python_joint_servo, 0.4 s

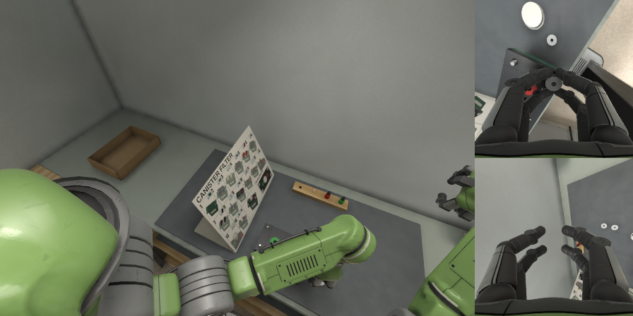R joints 12 -5 71 80 131 133 -49, 588 -305 1218, 63 -13 -77, -75 16 -64, 25, tips 18 -20 147, 18 20 146, -18 20 147, -18 -20 147. L joints -46 -25 88 38 136 126 -152, 358 -92 959, -1 0 -100, -90 -45 1, 2, tips 18 9 146, 18 -9 145, -18 -8 146, -18 8 146. Torso joints 799. Base. Camera 103 35 1645, 60 31 -74, 46 -89 0
right.servo_j([0.210, -0.094, 1.241, 1.389, 2.289, 2.323, -0.857])
right.gripper.move(0.025)
right.move_thumb(0.018, -0.020, 0.147)
right.move_index(0.018, 0.020, 0.146)
right.move_middle(-0.018, 0.020, 0.147)
right.move_ring(-0.018, -0.020, 0.147)
left.servo_j([-0.805, -0.442, 1.541, 0.662, 2.368, 2.204, -2.653])
left.gripper.move(0.002)
left.move_thumb(0.018, 0.009, 0.146)
left.move_index(0.018, -0.009, 0.145)
left.move_middle(-0.018, -0.008, 0.146)
left.move_ring(-0.018, 0.008, 0.146)
torso.move(0.799)
base.move(0.000, 0.000, 0.000)

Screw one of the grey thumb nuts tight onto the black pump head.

right.servo_j([0.210, -0.101, 1.262, 1.372, 2.293, 2.317, -0.853])
right.move_index(0.018, 0.020, 0.147)
right.move_middle(-0.018, 0.021, 0.147)
left.servo_j([-0.804, -0.425, 1.492, 0.721, 2.339, 2.250, -2.683])
left.gripper.move(0.015)
left.move_thumb(0.019, 0.015, 0.147)
left.move_index(0.018, -0.014, 0.147)
left.move_middle(-0.018, -0.015, 0.146)
left.move_ring(-0.018, 0.015, 0.146)
torso.move(0.797)
